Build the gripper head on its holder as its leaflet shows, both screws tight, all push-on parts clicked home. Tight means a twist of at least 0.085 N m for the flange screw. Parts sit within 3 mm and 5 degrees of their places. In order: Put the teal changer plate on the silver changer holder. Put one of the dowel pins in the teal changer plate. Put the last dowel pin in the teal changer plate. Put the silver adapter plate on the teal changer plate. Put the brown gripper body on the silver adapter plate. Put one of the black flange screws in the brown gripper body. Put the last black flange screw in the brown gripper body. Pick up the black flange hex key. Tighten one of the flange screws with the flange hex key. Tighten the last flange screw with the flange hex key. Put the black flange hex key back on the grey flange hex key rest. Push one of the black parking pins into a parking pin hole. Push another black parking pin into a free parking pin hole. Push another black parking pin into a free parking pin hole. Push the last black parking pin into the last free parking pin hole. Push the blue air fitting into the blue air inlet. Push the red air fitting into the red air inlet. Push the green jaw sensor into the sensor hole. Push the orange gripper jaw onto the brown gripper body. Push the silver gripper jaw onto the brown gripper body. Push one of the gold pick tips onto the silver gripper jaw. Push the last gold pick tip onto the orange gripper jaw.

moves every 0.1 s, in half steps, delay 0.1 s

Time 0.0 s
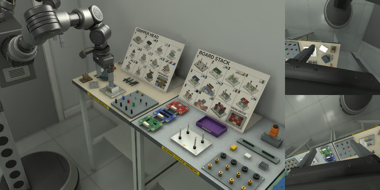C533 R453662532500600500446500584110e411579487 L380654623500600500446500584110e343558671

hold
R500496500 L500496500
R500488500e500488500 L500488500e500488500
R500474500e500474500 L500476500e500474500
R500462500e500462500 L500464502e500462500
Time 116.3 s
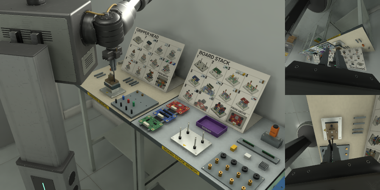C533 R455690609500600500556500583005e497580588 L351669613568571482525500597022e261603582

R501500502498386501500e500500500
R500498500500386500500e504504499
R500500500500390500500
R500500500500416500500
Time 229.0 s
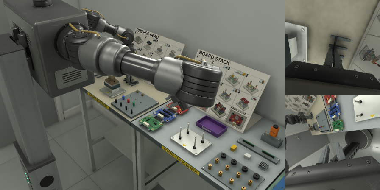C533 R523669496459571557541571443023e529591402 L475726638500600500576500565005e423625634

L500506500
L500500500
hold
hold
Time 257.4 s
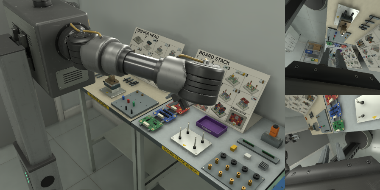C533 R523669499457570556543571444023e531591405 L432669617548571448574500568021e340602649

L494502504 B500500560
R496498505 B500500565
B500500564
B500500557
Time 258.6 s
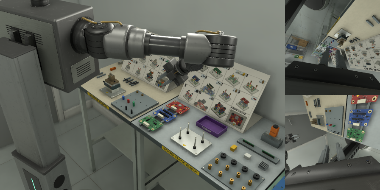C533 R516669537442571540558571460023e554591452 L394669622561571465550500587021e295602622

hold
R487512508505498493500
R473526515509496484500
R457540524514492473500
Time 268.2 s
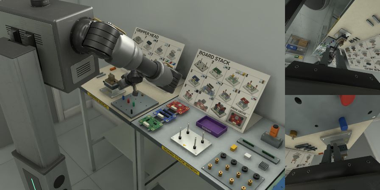C533 R463718607454571554424500435008e522652516 L394669622561571465550500587021e296602623

R486502517
R499500502
hold
hold
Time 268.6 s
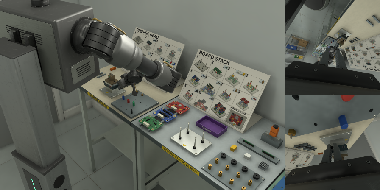C533 R462718607454571553424500435008e521652516 L394669622561571465550500587021e296602623

hold
hold
hold
R499502502500502500515
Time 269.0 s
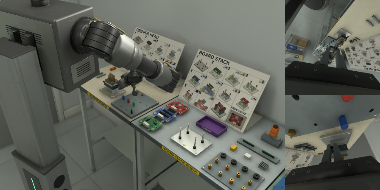C533 R462718607454571554424500434008e521652516 L394669622561571465550500587021e296602623

R499502502500502500513
L500500500
hold
hold
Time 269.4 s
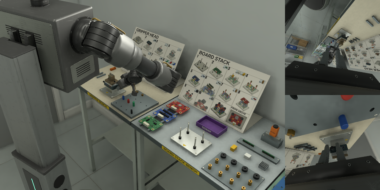C533 R462718607454571554424500435021e521653516 L394669622562570465550500587021e296602623

hold
R499498497
L500500500
hold
hold
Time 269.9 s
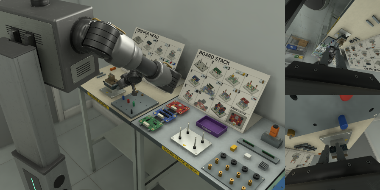C533 R462718607454571554424500435021e521653516 L394669622562570465550500587021e296602623

R506492495
R512484486
R517474478
R518472474502496497500
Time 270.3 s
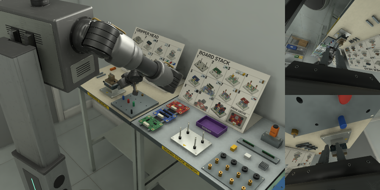C533 R464716605454571554424500435021e523652514 L394669622562570465550500587021e296602623

R520478468511484483500
R516486462521470466500
R514492454531456451500
R516494448537448443500 L498500499
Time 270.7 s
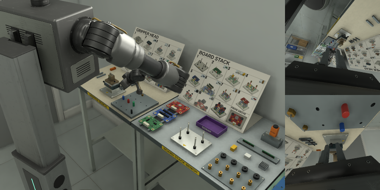C533 R467712598458572555436519426021e529649509 L394669622562570465550500587021e296602623

R517496444537446438500
R517494444538446437504
R518494442535444434500e527480460
R518496442529444433500
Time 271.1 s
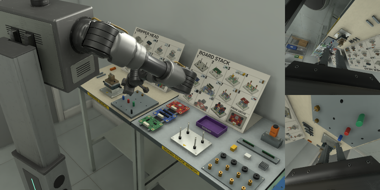C533 R471711587468573560485559421021e535646500 L394669622562570465550500587021e296602623

R517496444526444430500
R516496445525444432500
R517494444525444432500
R517494444523444431500
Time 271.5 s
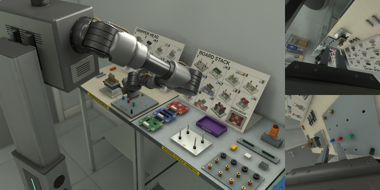C533 R475710575480574564546565439025e539642493 L394669622562570465550500587021e296602623

R516494441518444428503
R517494444514446430500
R516496445511448430496
R515496450511452435500
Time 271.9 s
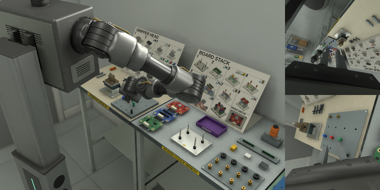C533 R478708563491573567590535474028e541643482 L394669622561570465550500587021e296602623

R512506457508460445500e482526449
R510520471508470460500e480526462
R507528483505482475500
R503524495
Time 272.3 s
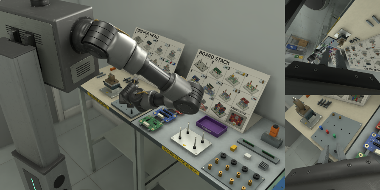C533 R480711555498571570600502500025e538647472 L394669622562570465550500587021e296602623

R501516503
R499508502
hold
hold
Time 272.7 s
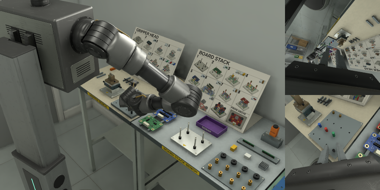C533 R481714555499571570600500502025e536650470 L394669622561570465550500587021e296602623

hold
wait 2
R500508500
R498514499
R498524499502498501500
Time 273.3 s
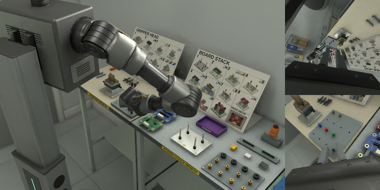C533 R481714555499571570600500502025e536650470 L394669622561570465550500587021e296602623

R500528500
R500532500
R498528499
R500520500
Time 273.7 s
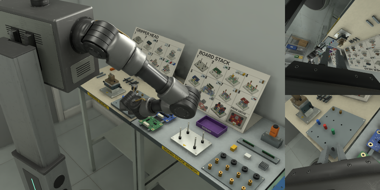C533 R480720555498571571600500502025e534652470 L394669622561570465550500587021e296602623

R500510500
hold
hold
R500500500500500500476
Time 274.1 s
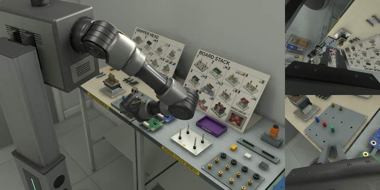C533 R480723555498571571600500502025e533653470 L394669622561570465550500587021e296602623

hold
hold
hold
hold
hold
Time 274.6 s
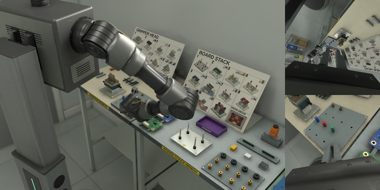C533 R480723555498571571600500502008e533653470 L394669622561570465550500587021e296602623

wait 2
R500494500
R500488500
R500476500
R500468500
R499460502499502502500
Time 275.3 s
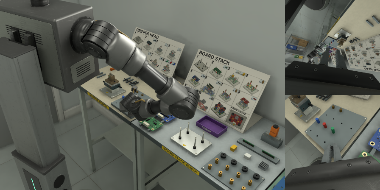C533 R480720555498571571600500502008e534652470 L394669622561570465550500587021e296602623

R498460506499508509500
R492472519495522528500e518480527
R487486530492534548500
R484496535490542556500
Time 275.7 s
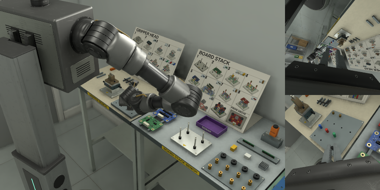C533 R480713557497571570599509495008e537649472 L394669622562570465550500587021e296602623

R485500536490544561500
R483500539489548565500
R481498542487552569500
R480498544480554571500
